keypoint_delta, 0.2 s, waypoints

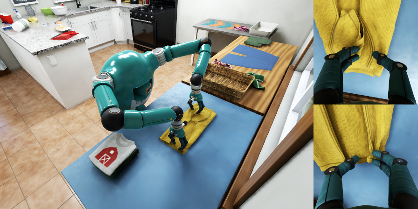R 98 766 513, 8 99 -9, 73 -12 -67, 31, tips 0 -24 145, 12 23 146, -12 23 146. L 251 757 790, 10 99 -9, -73 13 67, 30, tips 0 24 145, 12 -23 147, -12 -23 147. Base. Camera 1574, -2 66 75, 100 3 0

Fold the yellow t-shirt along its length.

R503499500487500511493504505t500500500i500500500m500500500 L501501498486500511494504505t500500500i500500500m500500500 B500500500
